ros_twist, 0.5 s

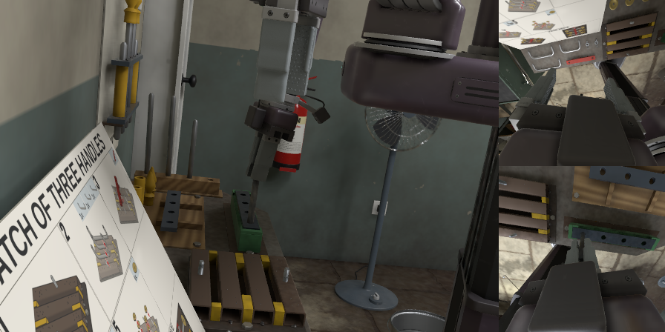R 284 1 139, 13 12 -98, 65 -76 0, 12. L 164 409 336, 1 0 -100, 0 -100 0, 94. Camera 33 987 386, 25 -94 -23, -95 -29 13

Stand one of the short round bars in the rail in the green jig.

right_twist: {linear: {x: 0.002, y: 0.000, z: -0.005}, angular: {x: -0.01, y: -0.01, z: 0.00}}
right_gripper: {position: 0.000}
left_twist: {linear: {x: -0.001, y: 0.000, z: 0.000}, angular: {x: 0.00, y: 0.00, z: 0.00}}
left_gripper: {position: 0.094}
